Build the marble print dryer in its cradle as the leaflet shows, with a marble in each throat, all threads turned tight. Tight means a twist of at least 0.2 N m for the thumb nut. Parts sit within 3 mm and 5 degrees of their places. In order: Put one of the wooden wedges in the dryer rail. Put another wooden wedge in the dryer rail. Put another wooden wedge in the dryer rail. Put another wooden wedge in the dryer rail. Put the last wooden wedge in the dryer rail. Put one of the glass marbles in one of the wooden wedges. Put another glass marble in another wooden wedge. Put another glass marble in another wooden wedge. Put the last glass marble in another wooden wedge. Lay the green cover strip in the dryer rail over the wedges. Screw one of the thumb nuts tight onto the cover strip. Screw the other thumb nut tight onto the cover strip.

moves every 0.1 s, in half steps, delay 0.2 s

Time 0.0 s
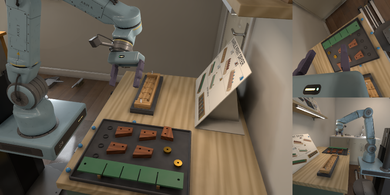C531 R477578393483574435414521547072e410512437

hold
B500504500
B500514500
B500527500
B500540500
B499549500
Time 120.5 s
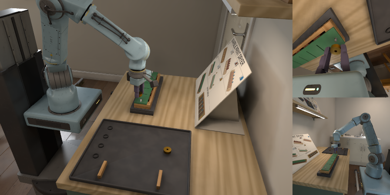C531 R492623452500600500447500415026e423530455

R510508494
R510506494
R505508497
R502508499
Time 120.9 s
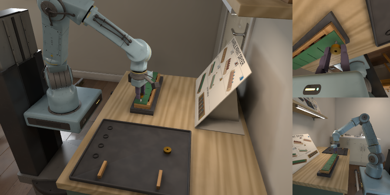C531 R494625450500600500447500415026e424531453

R500508500
R500508500
R500510500
R500512500
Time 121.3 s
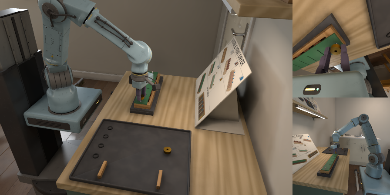C531 R494626450500600500447500415026e425532453

R500510500
R500504500
R500502500
hold
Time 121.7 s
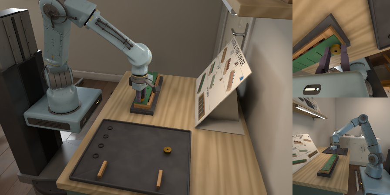C531 R494628450500600500447500415026e426533452

hold
R497502502500534500500
R493502504500572500500
R493502507500594500500
R495502510500606500500
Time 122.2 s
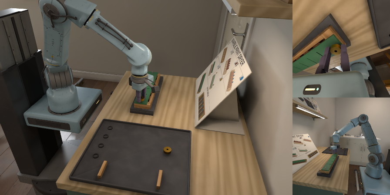C531 R494628451500600500433500426026e426532455

R496502512500608500500
R499502513500608500500
R500502512500606500500
R502502511500604500500
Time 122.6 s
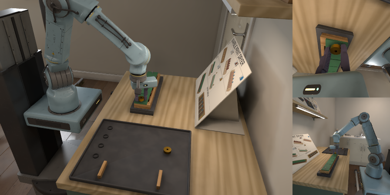C531 R493628453500600500400500495026e427529462

R505502511500604500500
R506502510500602500500
R508502509500604500500
R509502506501604502500
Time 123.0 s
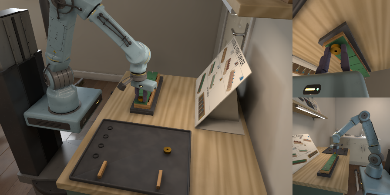C531 R494628455500600500426501567026e430528468

R510502505501606502500
R513502501500606500500
R512502500500606500500
R512502497502606499500e514504508
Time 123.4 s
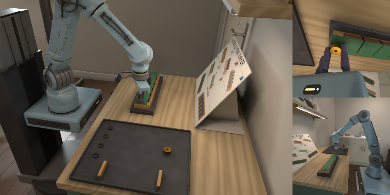C531 R496628456500600499496501600026e433528473

R511502495502608499500e513504506
R509502492500610500500
R508502490500608500500
R505502490502610499500
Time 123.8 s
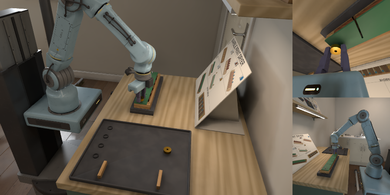C531 R498628455500600499570500571026e436529475

R504502488502614499500
R500502488502614499500
R498502489500614500500
R495502489500614500500
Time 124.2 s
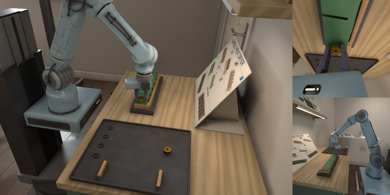C531 R499628453500600500600500495026e438529479

R494502490500612500500
R490502492500614500500
R490502495500614500500
R489502498502614499500
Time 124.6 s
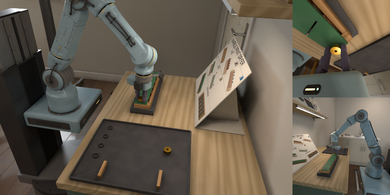C531 R498628451500600499562500421026e440529483

R487502499500612500500
R488502503500612500500e502500518
R489502505500610500500
R492504505500590500500e507504526
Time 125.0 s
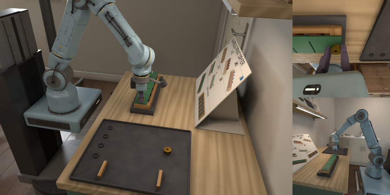C531 R495628450500600500481500402026e440529488

R494504506500564500500e514508534
R496504505501552502500e520510542
R498504504500540500500e522512543
R499504503500520500500
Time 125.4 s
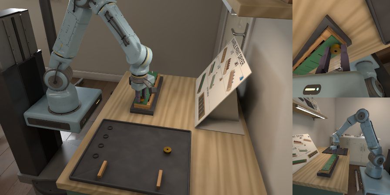C531 R494628451500600500427500432026e443530495

hold
R500504500
hold
R500504500500498500511
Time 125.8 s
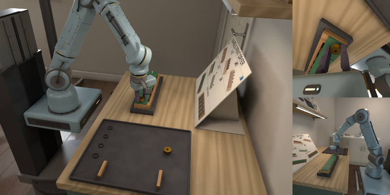C531 R493628451500600500418500443026e444531498

R497504499e506504506
R498504497500484500500e508506509
R502500492500452500500
R506498487500422500500
R510500489500400500500
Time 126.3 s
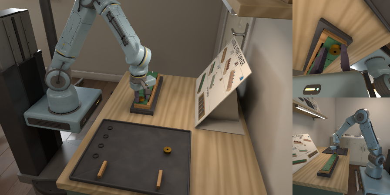C531 R493629451500600500424500435037e445532498

R516500495500390500500
R518498498500388500500
R517498501500386500500
R515500505500386500500
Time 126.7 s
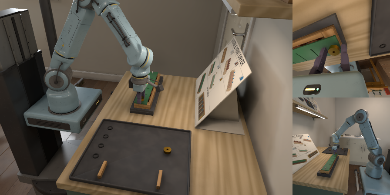C531 R496628449500600500490500401037e443531491

R514500508500386500500
R514500510500386500500
R510500512500386500500
R507500515500386500500
